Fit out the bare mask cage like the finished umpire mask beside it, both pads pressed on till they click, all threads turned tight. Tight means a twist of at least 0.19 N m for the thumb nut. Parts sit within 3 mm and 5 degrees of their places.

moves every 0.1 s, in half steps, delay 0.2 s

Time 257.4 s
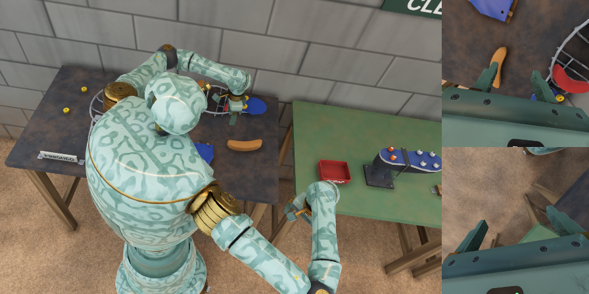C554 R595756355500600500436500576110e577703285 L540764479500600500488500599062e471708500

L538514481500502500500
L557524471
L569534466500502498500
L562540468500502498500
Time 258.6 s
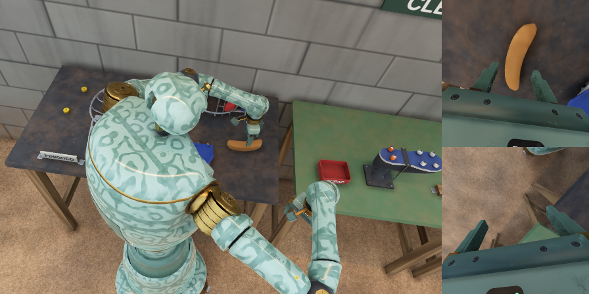C554 R595756355500600500436500576110e577703285 L561787468500600500490500600062e491722483

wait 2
L502520499
L502540499
L502546499
L500546498
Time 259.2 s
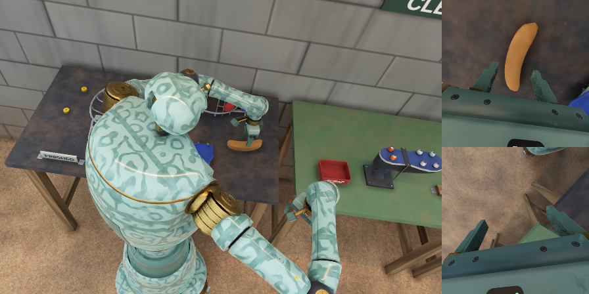C554 R595756355500600500436500577110e577703285 L562790468500600500490500600062e491724482

L500540498
L498534500
L500520500
hold
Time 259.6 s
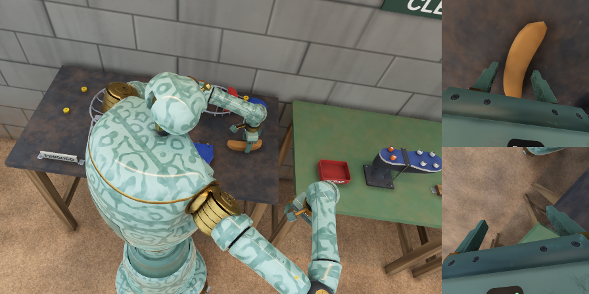C554 R595756355500600500436500577110e577703285 L562800468500600500490500600062e492729478

hold
L498498500500498500500
hold
hold
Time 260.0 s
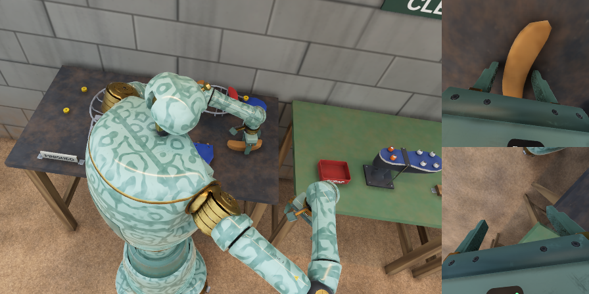C554 R595756355500600500436500577110e577703285 L562801468500600500489500599062e492729478

L500498500500500500460
L500498500500500500460
L500500498500500500460
L500500500500500500490
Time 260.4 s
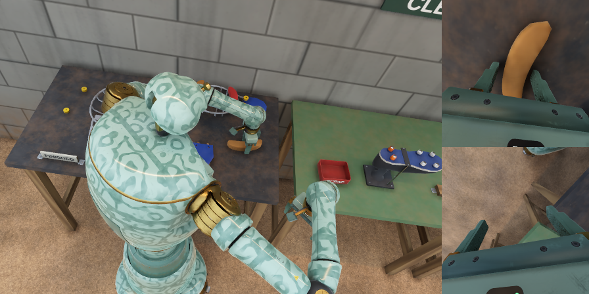C554 R595756355500600500436500577110e577703285 L562801468500600500489500599039e492729478

L498500500500500500490
L498500500500500500490
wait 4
L500476500
L500448502
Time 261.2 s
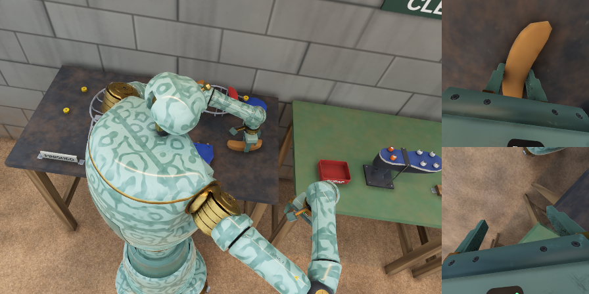C554 R595756355500600500436500577110e577703285 L562801468500600500489500599038e492729478

L493422502500496500500
L484408506500492500500
L463412515500482500500
L442426525500470502500
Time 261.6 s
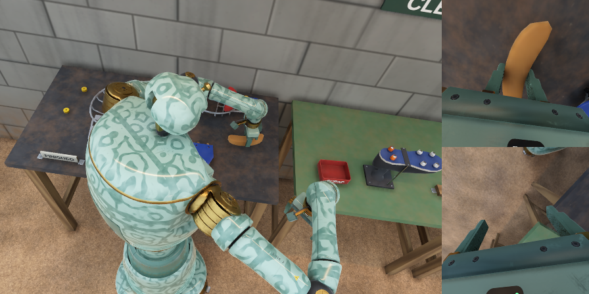C554 R595756355500600500436500576110e577703285 L560786468501600500486500599038e490722484

L424444532500460502500
L412462538500452502500
L403474539500448502500
L399484540500446502500
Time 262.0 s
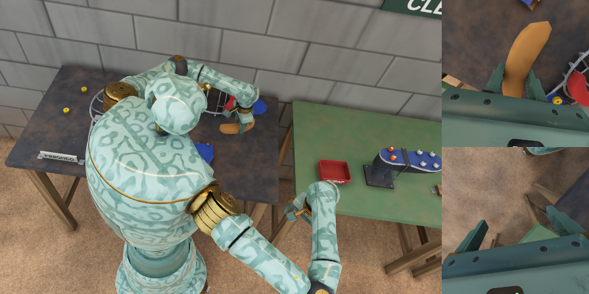C554 R595756355500600500436500576110e577703285 L545773475501600501459500591038e476713497

L401494541500446502500
L398498542498446501500
L398500542498446501500
L398500542500446502500
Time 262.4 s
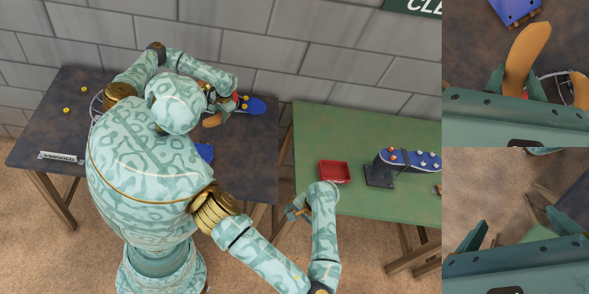C554 R595756355500600500436500577110e577703285 L523771484501600500426501567038e454709505

L399500540500446502500
L401500541500446502500
L401500541500446502500
L399500540500446502500
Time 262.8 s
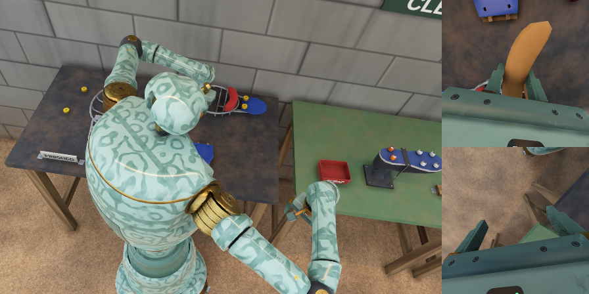C554 R595756355500600500436500577110e577703285 L502771493501600500405501532038e430706506

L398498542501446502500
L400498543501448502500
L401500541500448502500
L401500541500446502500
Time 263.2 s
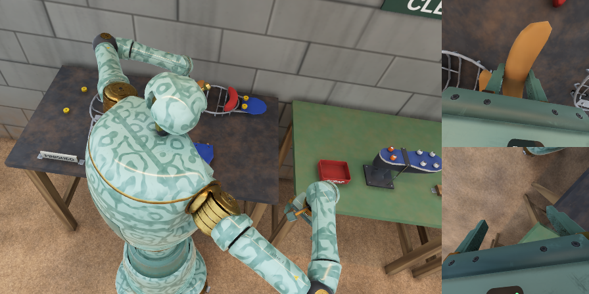C554 R595756355500600500436500577110e577703285 L477771504500600500401500487038e408702500

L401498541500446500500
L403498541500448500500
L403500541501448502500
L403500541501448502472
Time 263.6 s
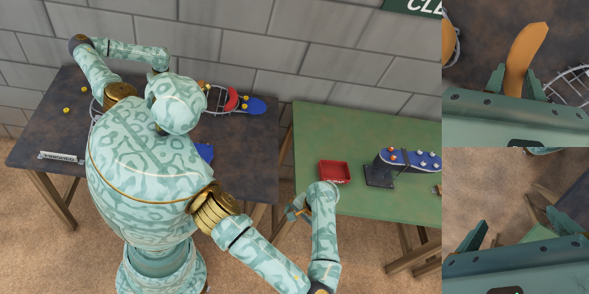C554 R595756355500600500436500577110e577703285 L457771512501600500412500452028e391699489

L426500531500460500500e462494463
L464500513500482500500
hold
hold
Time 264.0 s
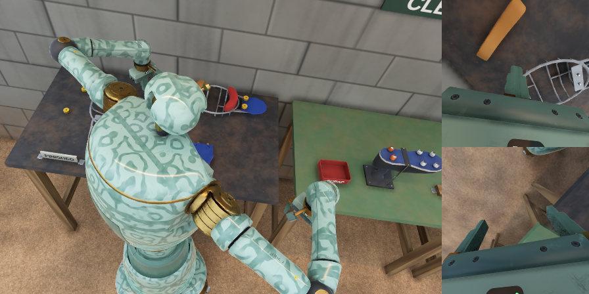C554 R595756355500600500436500577110e577704285 L442771518501600500429500429000e383697482

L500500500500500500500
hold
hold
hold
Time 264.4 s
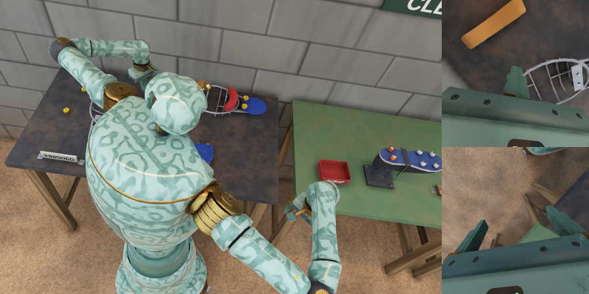C554 R595756355500600500436500576110e577704285 L442771519501600500429500429000e383697482

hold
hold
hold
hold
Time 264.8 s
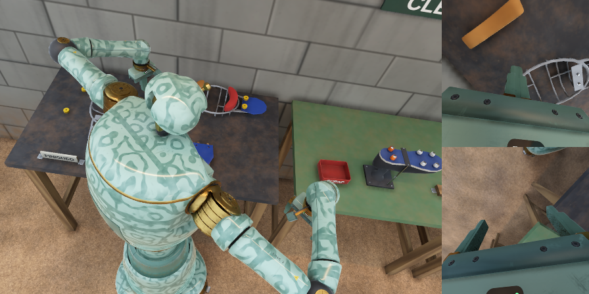C554 R595756355500600500436500576110e577704285 L442771519501600500429500429000e383697482

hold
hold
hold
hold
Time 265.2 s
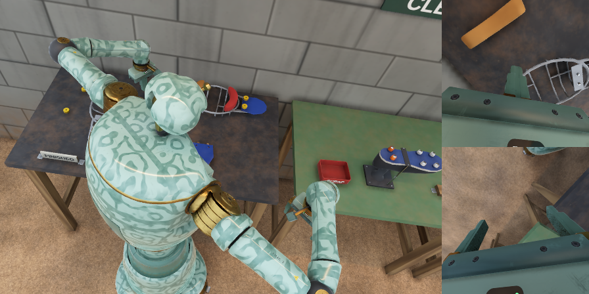C554 R595756355500600500436500576110e577704285 L442771519501600500429500429000e383697482

L516502500500512500500
L534506503500524500500
L554512506500538500500
L571516506500550500500
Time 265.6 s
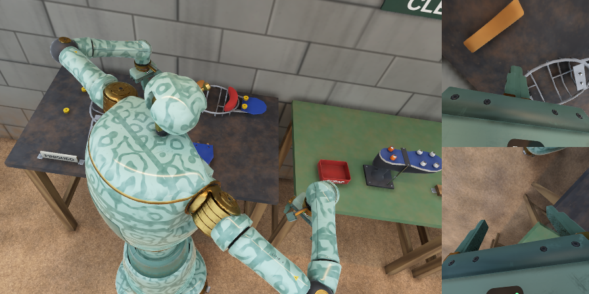C554 R595756355500600500436500577110e577704285 L446772519500600500423500436000e385697484

L583520507500558500500
L589522508500564500500
L579528506500556498500
L563534504500544498500
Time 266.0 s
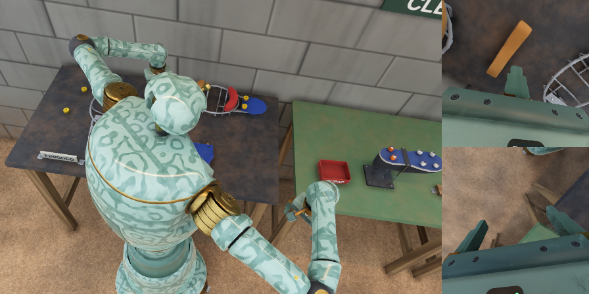C554 R595756355500600500436500577110e577704285 L464776520500600499403499474000e399701495

L543540503500532498500
L528546503500522500500
L516550502502512500500
L506552500
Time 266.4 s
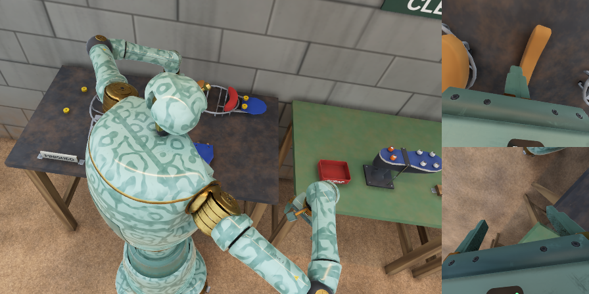C554 R595756355500600500436500576110e577704285 L475787521499600499400500502000e410706500

L500550498
L498540500500500498500e512510503
L498522501e506502501
L500506500e502500500
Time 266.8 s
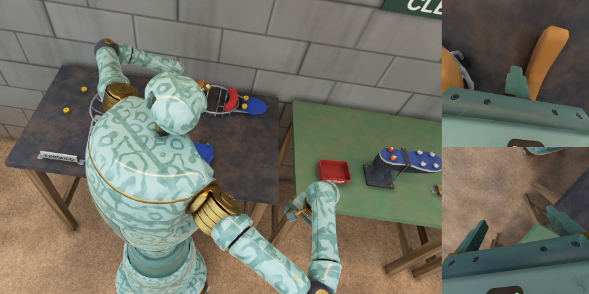C554 R595756355500600500436500576110e577704285 L475796521500600500400500503000e414709501

Le502500500
hold
hold
hold
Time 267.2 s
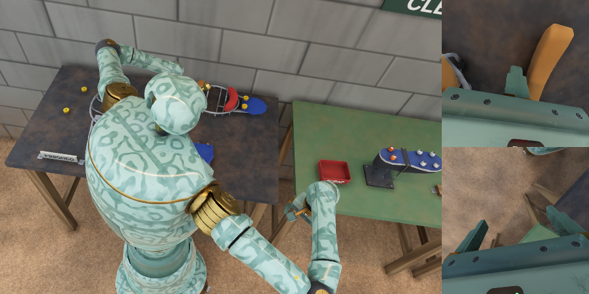C554 R595756355500600500436500577110e577703285 L475797521500600500400500503000e414709501

hold
hold
hold
hold
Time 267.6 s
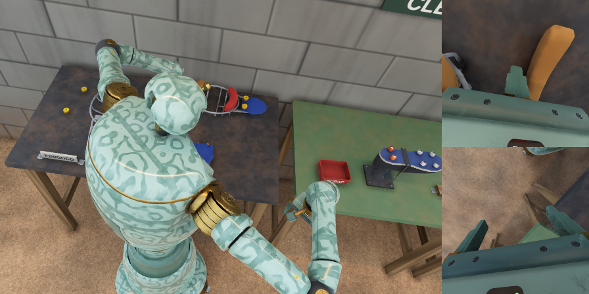C554 R595756355500600500436500577110e577703285 L475797521500600500400500503000e414709501

hold
hold
hold
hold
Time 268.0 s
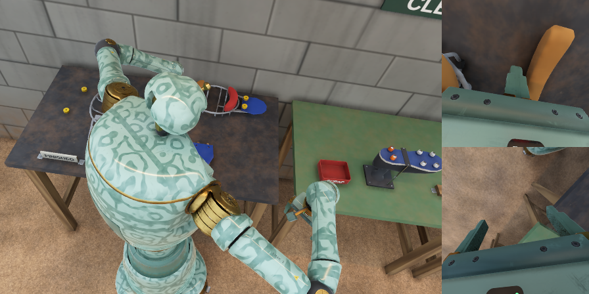C554 R595756355500600500436500576110e577703285 L475797521500600500400500503000e414709501

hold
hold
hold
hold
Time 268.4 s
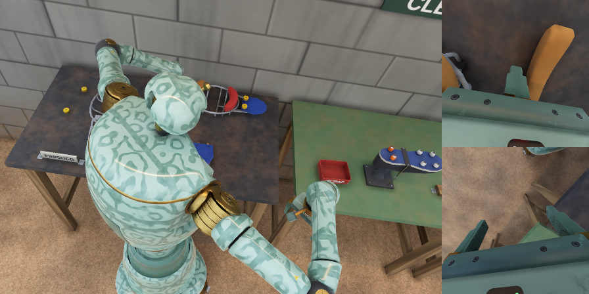C554 R595756355500600500436500576110e577703285 L475797521500600500400500503000e414709501

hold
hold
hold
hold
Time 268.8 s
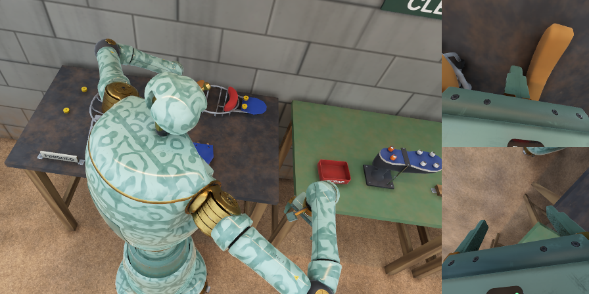C554 R595756355500600500436500577110e577703285 L475797521500600500400500503000e414709501

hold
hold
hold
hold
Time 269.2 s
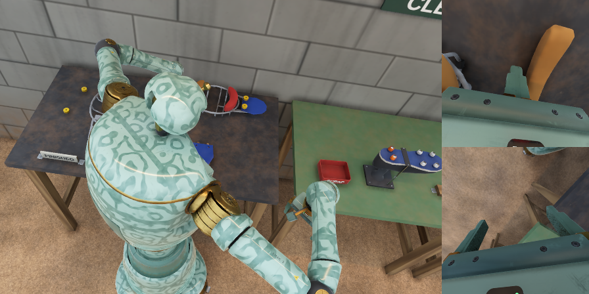C554 R595756355500600500436500577110e577703285 L475797521500600500400500503000e414709501

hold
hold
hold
L487498501
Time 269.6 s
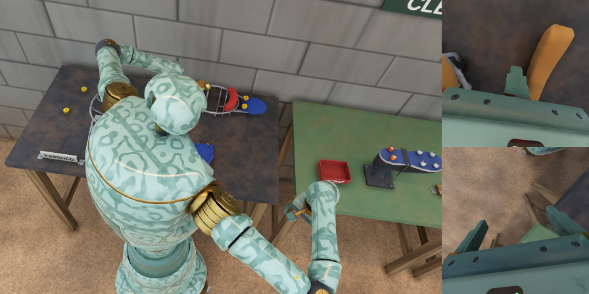C554 R595756355500600500436500577110e577703285 L475797521500600500400500503000e414709501

L475498500
L473494499
L477490500
L481488501
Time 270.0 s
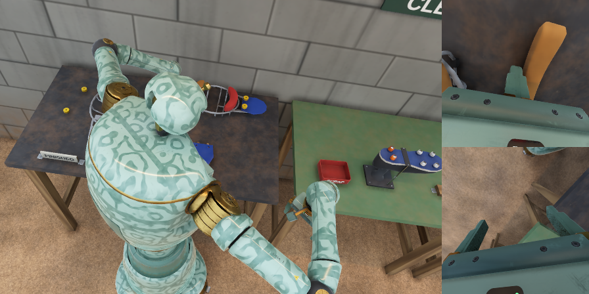C554 R595756355500600500436500576110e577703285 L471796521500600500400500503000e411708500

L482488499
L482488499
L479490501
L479494501
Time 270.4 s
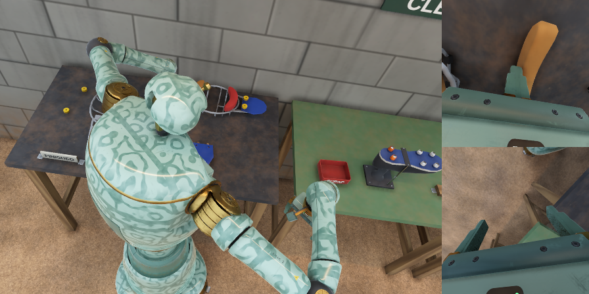C554 R595756355500600500436500577110e577703285 L467794522500600500400500503000e407706499

L477496500
L477496500
L477492500500500500540
L473484499500500500540
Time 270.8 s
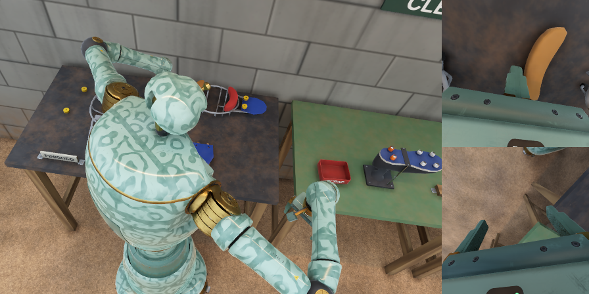C554 R595756355500600500436500577110e577703285 L462793522500600500400500503000e403705497

L469474500500500500540
L477470500500500500531
L488472499
L496482499
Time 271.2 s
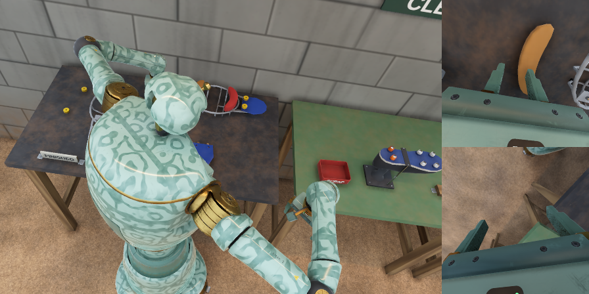C554 R595756355500600500436500577110e577703285 L456787522500600501400500503062e397702494

L500494500
hold
hold
L490512499500496500500
L481526501500492500500
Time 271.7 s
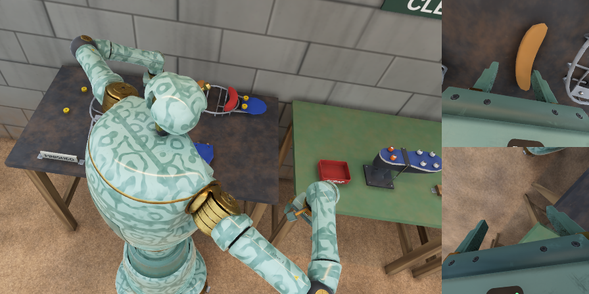C554 R595756355500600500436500577110e577703285 L456786522500600500400500503062e396701493

L477536500500490500500
L477540500500490500500
L484540500500492500500
L492536500
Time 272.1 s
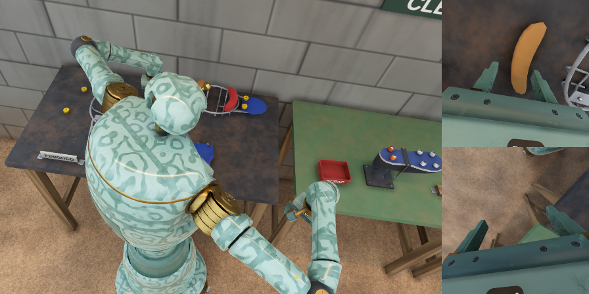C554 R595756355500600500436500576110e577703285 L452792522500600500400500497062e396702493

L496532499
L496528499
L498516500500500500500
hold
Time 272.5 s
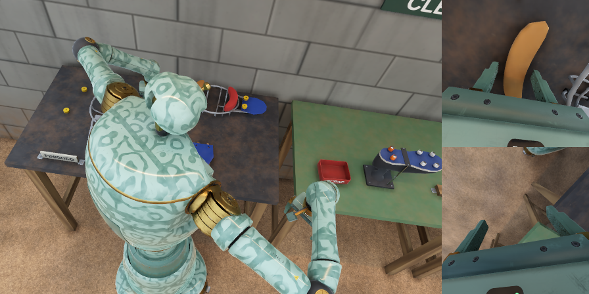C554 R595756355500600500436500577110e577703285 L451800522500600500400500495062e398704494

hold
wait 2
L500498500500500500460
L500498498500500500460
L500500498500500500460
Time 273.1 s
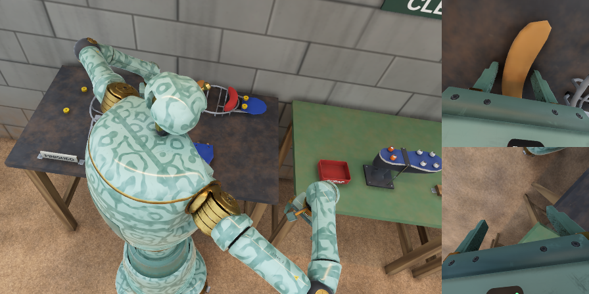C554 R595756355500600500436500577110e577703285 L450801522500600500400500495053e398704494

L500500500500500500490
L500500500500500500490
L500500500500500500490
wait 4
L500476500
L500450500
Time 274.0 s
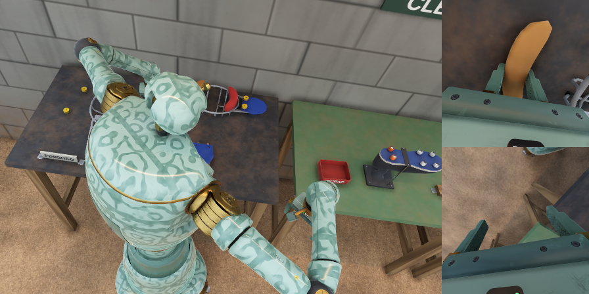C554 R595756355500600500436500576110e577703285 L451801522500600500400500495038e399704494

L496424501500496500500
L491410504500490500500
L478416505500480500500
L467428508500470500500e464484472
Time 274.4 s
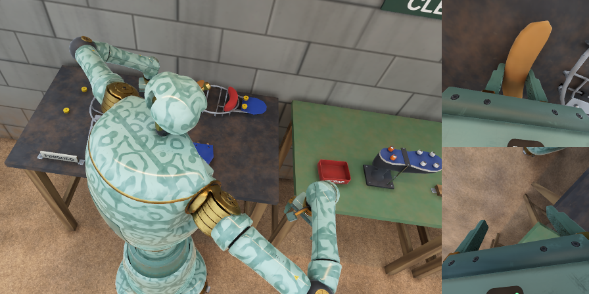C554 R595756355500600500436500577110e577703285 L450789522500600500400500492038e392700490

L453444513500458502500e466490471
L442458516498448501500e469490469
L433472518500438500500e467490467
L427484519502434500500e471490468
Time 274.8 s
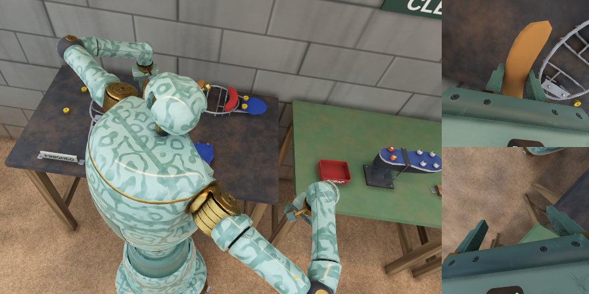C554 R595756355500600500436500576110e577704285 L440773525500600500408500461038e385696483

L423492520500432500500
L425498520500432500500
L423502520501430502500
L425506518501432502500
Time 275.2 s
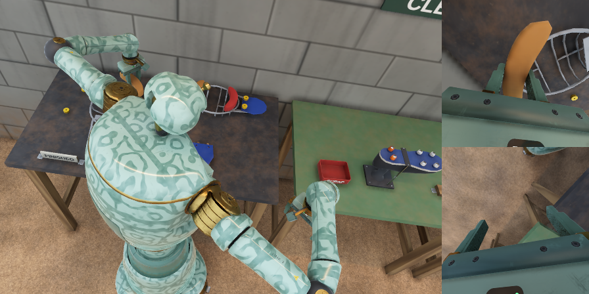C554 R595756355500600500436500577110e577703285 L425771529501600500435500424038e379694477

L430512517500438500500
L440520516500448500500e496500493
L465534510501468502500e501508502
L484544504501488502500e506512510
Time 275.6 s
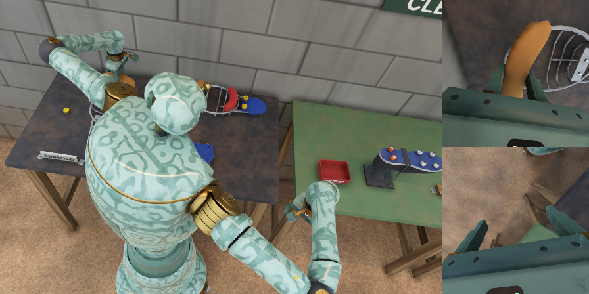C554 R595756355500600500436500577110e577704285 L410774533501600500479500402038e377692474

L496538501
L498526500500500500500
L500512498
hold
